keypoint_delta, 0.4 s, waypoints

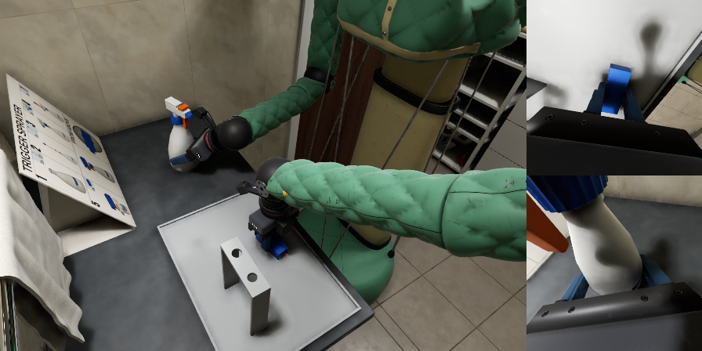R -216 649 771, -78 56 28, 34 0 94, 82. L 45 668 470, 0 100 0, 75 0 66, 30. Camera 693, 3 69 72, 100 -4 0

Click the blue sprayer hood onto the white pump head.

R500500500504502510497501491 L487438518476501476521500516
